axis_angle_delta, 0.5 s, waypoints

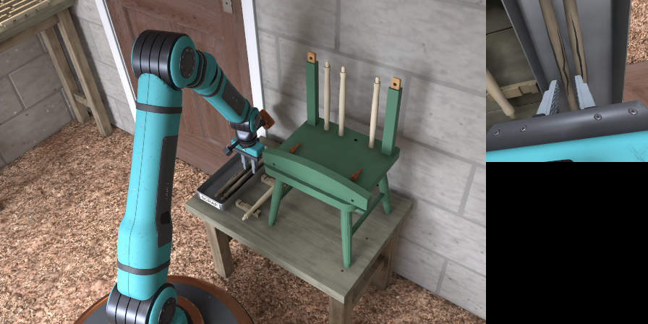R 737 -47 32, 1 1 -100, 35 94 2, 29. Camera -439 -550 1242, 67 30 -68, 32 -94 -11

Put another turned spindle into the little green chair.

position: -0.3 -0.4 4.3; rotation: -0.81 0.59 0.00 1.6
